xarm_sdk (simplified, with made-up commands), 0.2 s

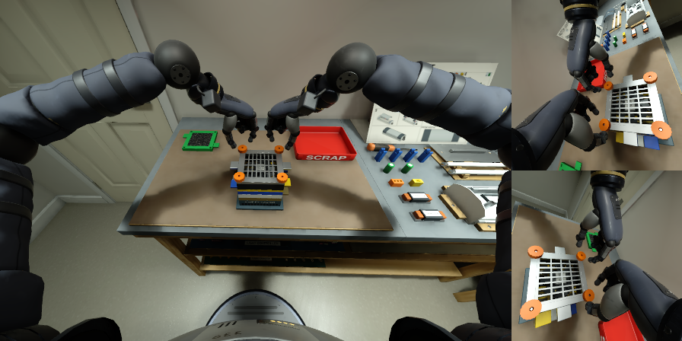R 500 -67 173, 1 0 -100, 63 77 1, 22, tips 15 21 125, 15 72 125, 6 44 74, -10 40 66, -22 39 60. L 503 36 173, 0 0 -100, -50 87 0, 22, tips 15 -21 124, 15 -72 125, 6 -44 74, -10 -40 66, -21 -39 60. Base. Head 0 48. Camera 129 0 466, 67 0 -74, 0 -100 0
right.set_servo_cartesian([500.0, -66.6, 173.4, 179.6, 0.2, 140.7])
right.set_gripper_position(194)
right.move_thumb(15.3, 21.2, 124.6)
right.move_index(15.1, 72.5, 125.4)
right.move_middle(6.1, 43.7, 74.3)
right.move_ring(-9.6, 40.2, 66.4)
right.move_little(-21.6, 38.8, 59.8)
left.set_servo_cartesian([502.5, 36.4, 172.7, -180.0, 0.0, -150.1])
left.set_gripper_position(192)
left.move_thumb(14.7, -21.4, 124.4)
left.move_index(15.3, -72.4, 125.1)
left.move_middle(6.1, -43.6, 74.0)
left.move_ring(-9.7, -40.4, 66.1)
left.move_little(-21.3, -39.2, 59.9)
base.move(0.0, 0.0, 0.0)
head.move(-0.1, 48.0)

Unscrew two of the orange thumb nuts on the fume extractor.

right.set_servo_cartesian([499.3, -66.6, 160.3, 179.7, 0.2, 140.7])
right.set_gripper_position(198)
right.move_thumb(15.4, 21.3, 124.6)
right.move_index(15.2, 73.1, 125.1)
right.move_middle(6.0, 43.8, 74.7)
right.move_ring(-9.7, 40.7, 66.0)
right.move_little(-20.6, 38.8, 60.0)
left.set_servo_cartesian([502.6, 36.4, 159.6, -180.0, 0.0, -150.1])
left.set_gripper_position(188)
left.move_thumb(14.8, -21.2, 124.4)
left.move_index(14.6, -72.1, 125.9)
left.move_middle(6.0, -43.6, 73.5)
left.move_ring(-9.8, -40.4, 65.4)
left.move_little(-21.1, -39.2, 60.0)
